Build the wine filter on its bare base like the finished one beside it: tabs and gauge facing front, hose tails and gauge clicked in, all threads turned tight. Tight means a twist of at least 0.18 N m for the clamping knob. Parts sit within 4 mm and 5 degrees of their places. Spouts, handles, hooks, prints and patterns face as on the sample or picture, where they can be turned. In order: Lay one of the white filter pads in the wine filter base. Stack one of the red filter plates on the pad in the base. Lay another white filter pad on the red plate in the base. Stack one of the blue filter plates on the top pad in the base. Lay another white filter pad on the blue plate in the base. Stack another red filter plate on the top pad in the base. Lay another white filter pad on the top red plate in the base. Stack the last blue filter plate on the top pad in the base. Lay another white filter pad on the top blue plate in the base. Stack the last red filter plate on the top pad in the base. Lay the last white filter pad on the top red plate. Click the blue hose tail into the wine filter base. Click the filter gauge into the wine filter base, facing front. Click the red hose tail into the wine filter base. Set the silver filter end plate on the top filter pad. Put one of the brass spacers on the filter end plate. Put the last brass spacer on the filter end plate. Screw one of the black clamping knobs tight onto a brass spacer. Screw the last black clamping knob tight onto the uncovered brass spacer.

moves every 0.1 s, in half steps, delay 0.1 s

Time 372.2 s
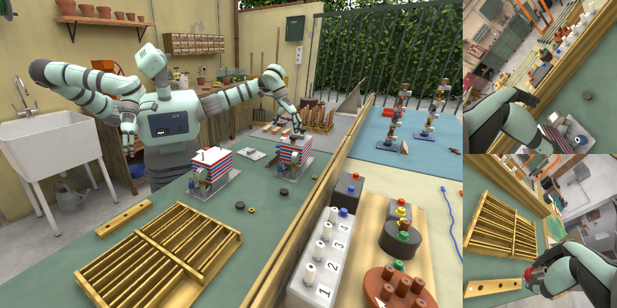C526 R416571410480598496522501403017t513525604i520555606m505553605e346513441 L552572460490599511422485561080t513510603i518411604m503410605e543540544

R496462507498500499500e497474503 L496462507498500499500e501478498
R496452505e500462506 L496450505e501466496
R496454502e505462504 L496452502e502466491
R497466497e506466502 L497466497e501470490
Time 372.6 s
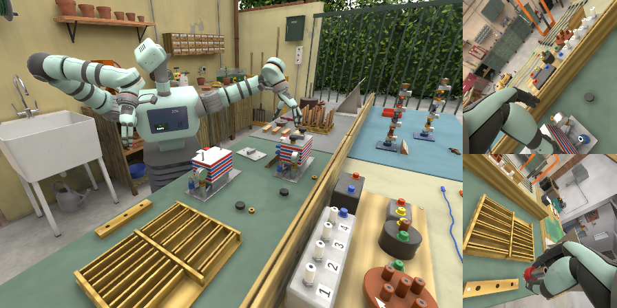C526 R416562411480598495522499403017t513525604i520555606m505553605e345505443 L552563461491599510422486561080t513510603i518411604m503410605e543534544

R498484496e505482497 L500484494e502484488
R500498494502500501500e504500493 L501498496502500501500e503502490
R500502497
hold
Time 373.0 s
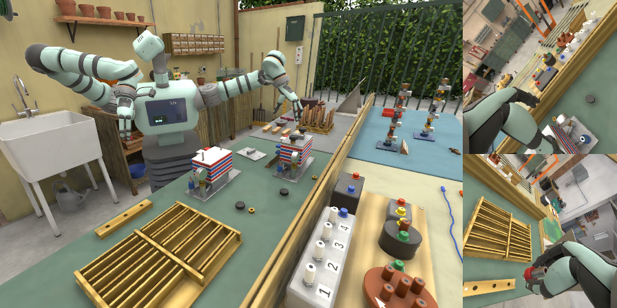C526 R416559411480598496522500403017t513525604i520555606m505553605e346502443 L552561461490599511422485561080t513510603i518411604m503410605e543532543

hold
hold
B498503500
Rt500508498 B491513501
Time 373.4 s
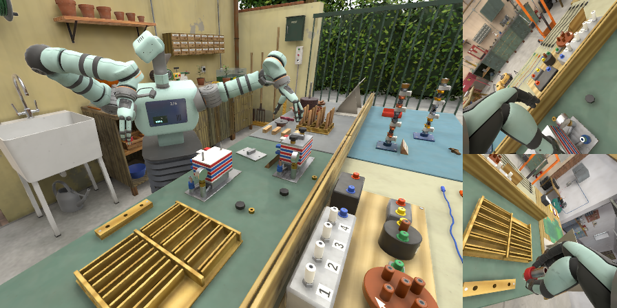C526 R417560410480598496522501403017t513525604i520555606m505553605e346503443 L553561460490599511422485561080t513510603i518411604m503410605e543532543

B483524502
L507498514 B480530502
B482527502
B489515502
